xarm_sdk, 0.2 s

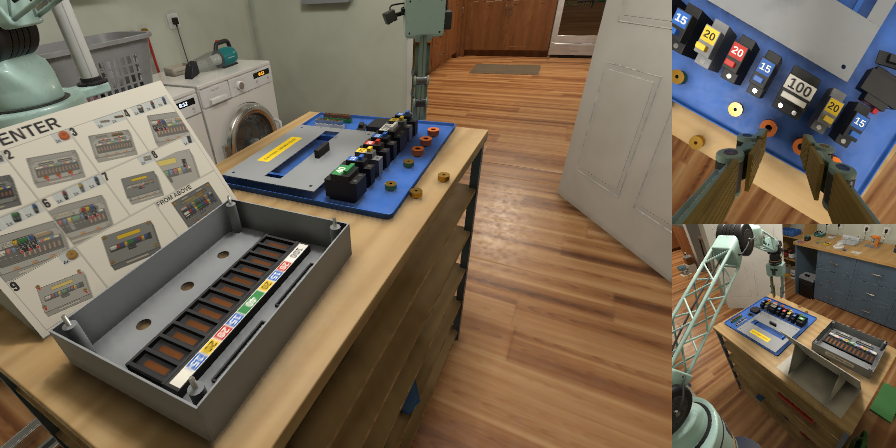R 967 438 1003, -1 -1 -100, -42 91 -1, 48. Base. Camera 1305 -487 1312, -46 69 -55, 86 51 -9
arm.set_servo_cartesian([967.2, 437.5, 1003.5, -179.6, -0.9, -155.4])
arm.set_gripper_position(232)
base.move(0.0, 0.0, 0.0)

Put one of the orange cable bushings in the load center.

arm.set_servo_cartesian([974.6, 471.3, 974.5, -180.1, -0.1, -154.9])
